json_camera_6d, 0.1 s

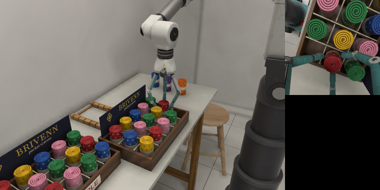R 87 39 918, 2 89 46, -78 -28 57, 50, tips 0 -30 199, 28 15 200, -27 16 199. Base. Camera 531, -2 -89 -46
{"arm": {"position": [0.087, 0.039, 0.918], "rotation": [-0.631, 0.368, -0.683, -0.775, -0.279, 0.566], "gripper": 0.050, "thumb": [0.000, -0.030, 0.199], "index": [0.028, 0.015, 0.200], "middle": [-0.027, 0.016, 0.199]}, "base": [0.000, 0.000, 0.000]}

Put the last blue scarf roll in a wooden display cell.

{"arm": {"position": [0.088, 0.039, 0.918], "rotation": [-0.631, 0.368, -0.683, -0.776, -0.279, 0.566], "gripper": 0.054, "thumb": [0.000, -0.033, 0.199], "index": [0.029, 0.016, 0.200], "middle": [-0.029, 0.017, 0.199]}, "base": [0.000, 0.000, 0.000]}
